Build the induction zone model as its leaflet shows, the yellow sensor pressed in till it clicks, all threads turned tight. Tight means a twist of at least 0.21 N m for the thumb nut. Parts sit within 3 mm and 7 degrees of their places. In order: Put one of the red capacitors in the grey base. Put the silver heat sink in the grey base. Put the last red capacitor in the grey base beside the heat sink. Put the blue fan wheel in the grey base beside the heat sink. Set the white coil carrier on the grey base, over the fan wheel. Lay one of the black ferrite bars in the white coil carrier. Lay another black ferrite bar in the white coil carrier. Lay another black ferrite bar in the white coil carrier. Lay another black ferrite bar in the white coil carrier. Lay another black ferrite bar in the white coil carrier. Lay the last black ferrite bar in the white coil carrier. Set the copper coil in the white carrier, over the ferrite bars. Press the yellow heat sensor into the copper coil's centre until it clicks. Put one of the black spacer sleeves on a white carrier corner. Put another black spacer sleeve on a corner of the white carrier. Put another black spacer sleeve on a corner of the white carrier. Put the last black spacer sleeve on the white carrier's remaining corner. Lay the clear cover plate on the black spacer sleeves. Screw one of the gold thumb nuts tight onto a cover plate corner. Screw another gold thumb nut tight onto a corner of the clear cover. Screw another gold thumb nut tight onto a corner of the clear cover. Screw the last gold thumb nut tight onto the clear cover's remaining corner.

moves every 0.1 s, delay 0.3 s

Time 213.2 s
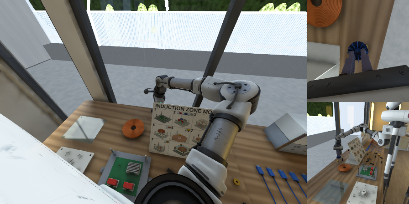C542 R498636377483598497484500599017e562552313

R454499473501504500500e488505510
R458502473500504501500
R464505477499503501500
R477510485500502500500
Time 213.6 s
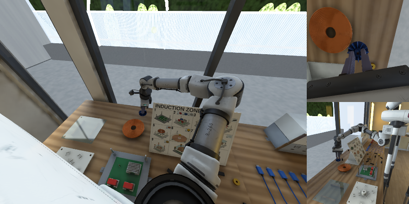C542 R477635368483599499490500599017e556553318

R490514493500502500500
R498510498
hold
hold
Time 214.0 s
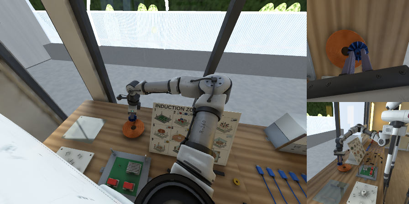C542 R464638360483599499494500600017e551553321

hold
R500500500 B497500499
B489500496
B478501491
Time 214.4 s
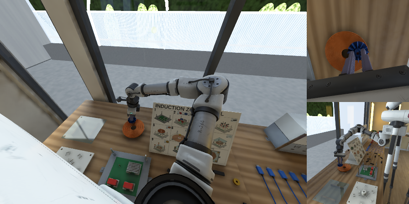C542 R464639360482598499495500600017e551554322

B467502487
B457503483
B448503479
B441503476
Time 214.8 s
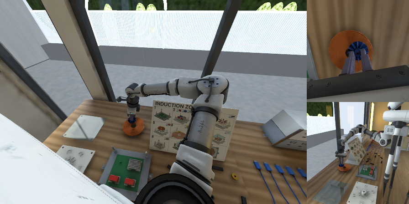C542 R464640360482598499495500600017e550554321

B437504474
B434504473
B433504473
B435504474
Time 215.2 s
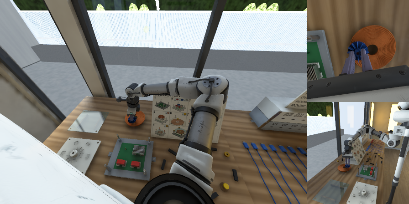C542 R464639360482598499495500600017e551554322

B438504475
B443504477
B451503480
B460502483
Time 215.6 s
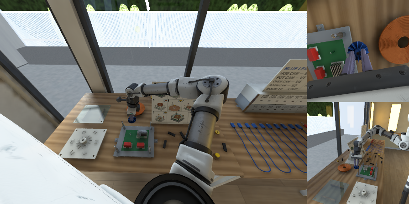C542 R464639360482598499495500600017e551554322

B469501487
B480501492
B491501497
hold
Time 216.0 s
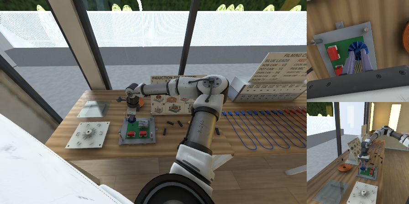C542 R464639360482598499495500600017e551554322

hold
hold
hold
hold
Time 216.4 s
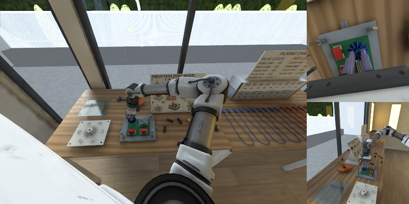C542 R464640360482598499495500600017e551554321

hold
R504501502
R506502504
R505505503
R503508502
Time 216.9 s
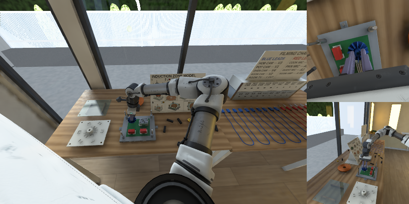C542 R464640360482598499495500600017e551554321

R501506501
R500502500
hold
hold
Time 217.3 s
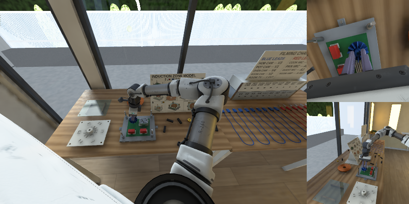C542 R466642361482598499495500600017e552556322

hold
R499501498
R497502496
R496502496
R498502497
R499503499
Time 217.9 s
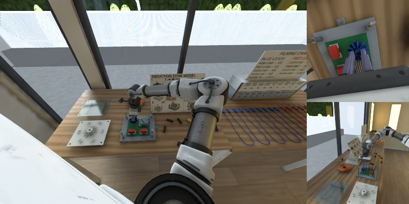C542 R466642360482598499495500600017e551556322

R500504500
R500505500
R500505500
R500505500
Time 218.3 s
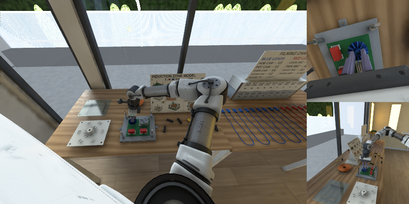C542 R465643359482598499495500600017e551556322

R500505500
R500506500
R500506500
R500506500
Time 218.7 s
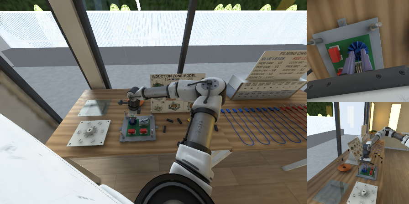C542 R465646359482598499495500600017e551557323

R500506500
R500506500
R500505500
R500504500
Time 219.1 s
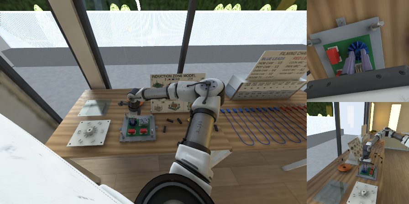C542 R465648359482598499495500600017e551559323

R500500500
hold
hold
hold
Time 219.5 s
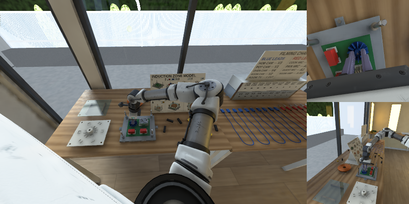C542 R465650360482598499495500600017e550559323

hold
hold
R500500500500500500510
hold
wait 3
